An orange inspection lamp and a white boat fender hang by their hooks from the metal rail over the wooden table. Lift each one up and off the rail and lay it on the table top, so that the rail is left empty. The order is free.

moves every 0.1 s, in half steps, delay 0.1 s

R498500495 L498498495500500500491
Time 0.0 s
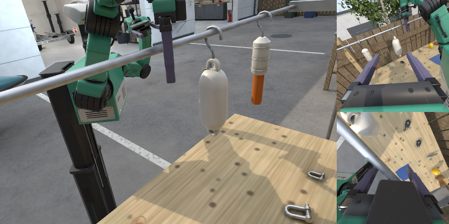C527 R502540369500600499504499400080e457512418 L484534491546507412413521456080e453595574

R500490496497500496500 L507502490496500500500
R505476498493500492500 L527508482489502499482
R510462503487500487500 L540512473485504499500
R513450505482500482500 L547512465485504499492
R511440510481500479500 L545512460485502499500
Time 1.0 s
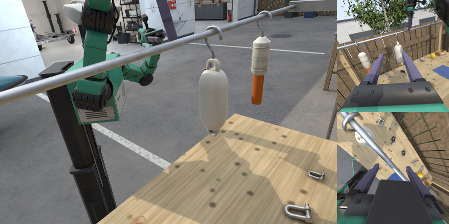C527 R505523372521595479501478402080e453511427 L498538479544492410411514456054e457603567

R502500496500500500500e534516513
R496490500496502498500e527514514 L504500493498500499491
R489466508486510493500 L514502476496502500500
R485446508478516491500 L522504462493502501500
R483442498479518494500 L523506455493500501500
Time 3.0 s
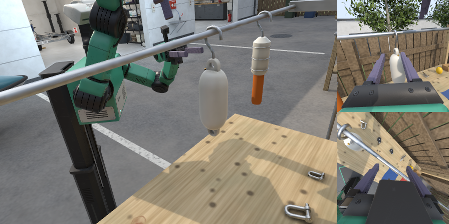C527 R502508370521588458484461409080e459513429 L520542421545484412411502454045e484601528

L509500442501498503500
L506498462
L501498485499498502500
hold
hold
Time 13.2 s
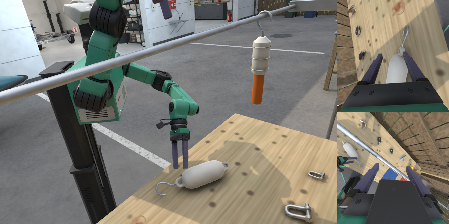C527 R502508369521588458484461409080e458513429 L503648417496573432445555562061e484600527

L530460520470484519500
L536458523471482517500
L537454523471482517500
L541452525471482517500
L545450527471482517500
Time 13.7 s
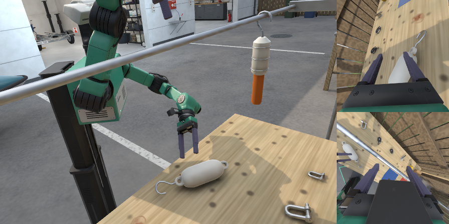C527 R502508369521588458484461409080e458513429 L512637422498552414427557536061e478607537

L547448531470482514500
L549446532470482514500
L551444532470482514500
L554444536470482514500
L555442537469482513500
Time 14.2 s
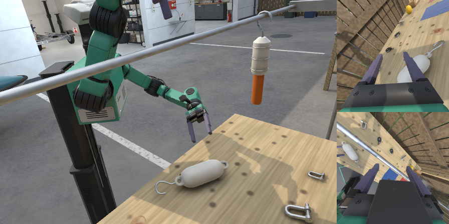C527 R502508370521588458484461409080e458513429 L526622430507527404414551508061e472612540

L556440540470482511500
L555440541470480511500
L557440542470480511500
L558438545470482511500
L557436547468482511500
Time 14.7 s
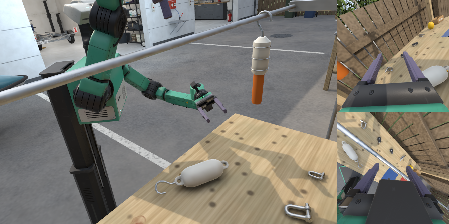C527 R502508370521588458484461409080e458513429 L542607441522502403410538480061e469615539

L557438547468480511500
L554438548468480511500
L551438550469482509500
L550438552469482509500
L547440553467482508500
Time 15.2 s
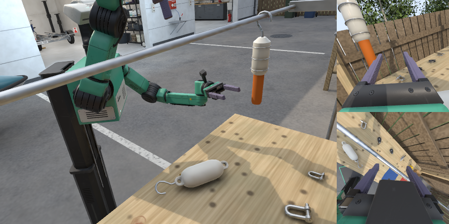C527 R502508370521588458484461409080e458513429 L558590454539477411412519456061e468617535

L542444550468484506500
L533454541475486505500
L522466531480490503500
L509482518490494502500
hold
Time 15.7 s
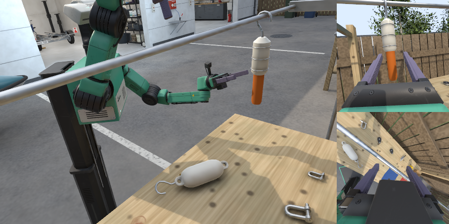C527 R502508370521588458484461409080e458513429 L569577466552459425418501443061e469618529

L497496501
L497496501498500499500
hold
hold
hold
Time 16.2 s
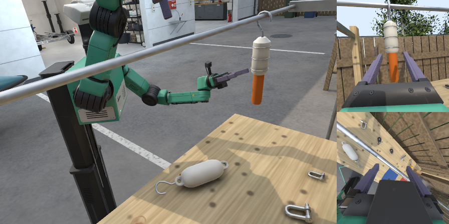C527 R502508370521588458484461409080e458513429 L569576467553458426419500442061e469618529

hold
L496498498
L497498496
hold
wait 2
L511502488
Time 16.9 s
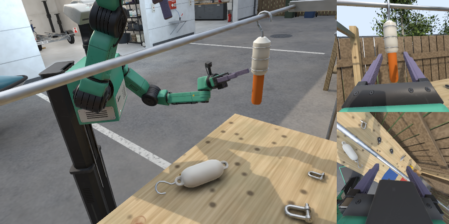C527 R502508370521588458484461409080e458513429 L569576466553458426419500442061e469618528

L524506474
L529506465
L530504463502498501500
L527502464
L523500467
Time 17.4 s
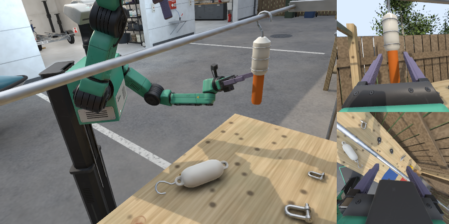C527 R502508370521588458484461409080e458513429 L576578459553458426419500442061e474614521

L520500470
L518498473
L514498480
L509498487500500500460
L504498493499500502460
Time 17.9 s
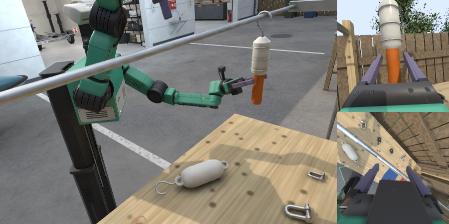C527 R502508369521588458484461409080e458513429 L582578451553458426419501442061e479607513

L501498498499500502460
L497498501500500500463
hold
hold
hold
hold
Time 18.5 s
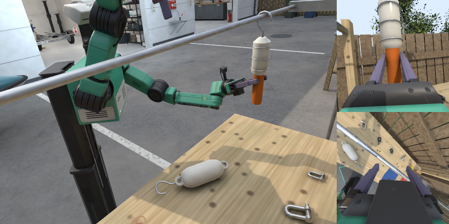C527 R502508370521588458484461409080e458513429 L583578450553458426419500442037e480605511

L497496501
L497484501
L496468503
L489456508
L482456513
L469464525
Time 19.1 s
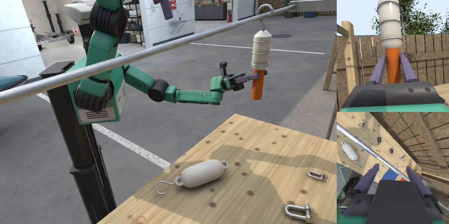C527 R502508369521588458484461409080e458513429 L582572450553459426419500442037e480605513

L458474535
L452488543
L450498542
L466500528
hold
